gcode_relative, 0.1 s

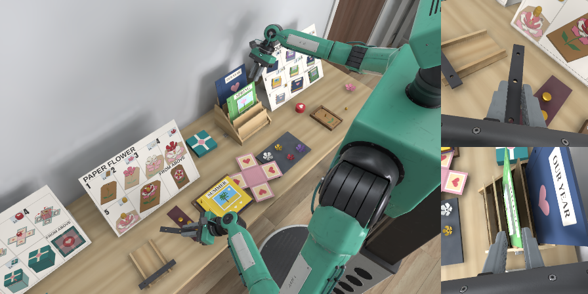R 657 -342 1047, 6 50 -87, 98 -18 -4, 21. L 483 361 883, 73 42 -54, 51 -86 1, 19. Base. Camera 112 671 2068, 34 -48 -81, -80 -60 1

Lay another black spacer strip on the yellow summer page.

T2 G91 G1 X-2.7 Y-13.1 Z-0.1 A-0.2 B-0.2 C-4.1 S0.2
